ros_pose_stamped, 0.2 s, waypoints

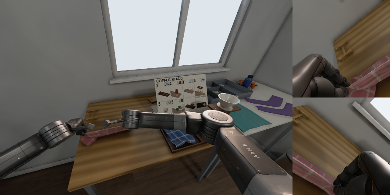R 581 29 871, 20 2 -98, 97 13 20, 0, tips 15 38 125, 21 49 125, 4 47 125, -12 47 122, -28 49 109. L 548 259 871, 19 3 -98, -97 -14 -20, 0, tips 14 -40 125, 23 -49 125, 4 -50 126, -13 -47 121, -28 -49 109. Base. Camera 126 -11 1352, 82 -13 -55, -14 -99 1
right_pose: {position: {x: 0.5811, y: 0.0294, z: 0.8710}, orientation: {x: 0.654, y: 0.750, z: 0.073, w: 0.068}}
right_gripper: {position: 0.0000}
right_thumb: {thumb_x: 0.0145, thumb_y: 0.0382, thumb_z: 0.1247}
right_index: {index_x: 0.0208, index_y: 0.0490, index_z: 0.1252}
right_middle: {middle_x: 0.0039, middle_y: 0.0475, middle_z: 0.1250}
right_ring: {ring_x: -0.0125, ring_y: 0.0473, ring_z: 0.1218}
right_little: {little_x: -0.0280, little_y: 0.0487, little_z: 0.1092}
left_pose: {position: {x: 0.5485, y: 0.2588, z: 0.8710}, orientation: {x: -0.753, y: 0.651, z: -0.064, w: 0.075}}
left_gripper: {position: 0.0000}
left_thumb: {thumb_x: 0.0141, thumb_y: -0.0403, thumb_z: 0.1246}
left_index: {index_x: 0.0235, index_y: -0.0490, index_z: 0.1253}
left_middle: {middle_x: 0.0044, middle_y: -0.0498, middle_z: 0.1265}
left_ring: {ring_x: -0.0130, ring_y: -0.0474, ring_z: 0.1211}
left_little: {little_x: -0.0280, little_y: -0.0494, little_z: 0.1094}
base: {forward: 0.0000, left: 0.0000, turn_left: 0.000}

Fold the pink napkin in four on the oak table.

right_pose: {position: {x: 0.5469, y: 0.0247, z: 0.8442}, orientation: {x: 0.648, y: 0.749, z: 0.105, w: 0.093}}
right_thumb: {thumb_x: 0.0187, thumb_y: 0.0683, thumb_z: 0.1109}
right_index: {index_x: 0.0191, index_y: 0.0315, index_z: 0.1170}
right_middle: {middle_x: 0.0048, middle_y: 0.0406, middle_z: 0.1212}
right_little: {little_x: -0.0279, little_y: 0.0487, little_z: 0.1092}
left_pose: {position: {x: 0.5143, y: 0.2540, z: 0.8440}, orientation: {x: -0.749, y: 0.648, z: -0.090, w: 0.107}}
left_thumb: {thumb_x: 0.0185, thumb_y: -0.0706, thumb_z: 0.1099}
left_index: {index_x: 0.0187, index_y: -0.0334, index_z: 0.1174}
left_middle: {middle_x: 0.0049, middle_y: -0.0396, middle_z: 0.1214}
left_ring: {ring_x: -0.0129, ring_y: -0.0482, ring_z: 0.1211}
left_little: {little_x: -0.0280, little_y: -0.0493, little_z: 0.1094}
